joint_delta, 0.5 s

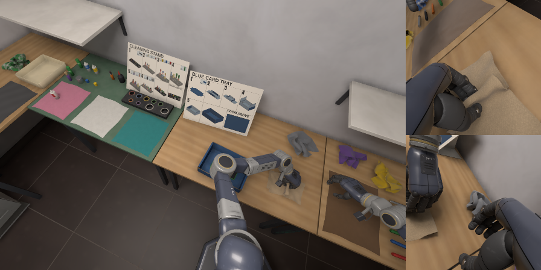R joints 65 99 -105 105 96 -25 -1, 517 -186 145, 16 13 -98, 76 61 21, 40, tips 15 20 124, 21 74 125, 4 74 125, -12 75 122, -27 76 109. L joints 20 76 -99 67 112 -52 -57, 504 -21 16, -1 0 -100, 4 100 0, 0, tips 16 -44 122, 21 -59 125, 4 -58 125, -13 -54 122, -28 -57 109. Torso joints 499. Base. Camera 61 334 1004, 48 15 -86, 37 -93 5

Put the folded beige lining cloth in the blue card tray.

R500499499500498501501501t500501500i500500500m500500500r500499500l500500500 L512566520539528468541501t501490496i499509497m500504498r500500500l500500500 T501 B500500500
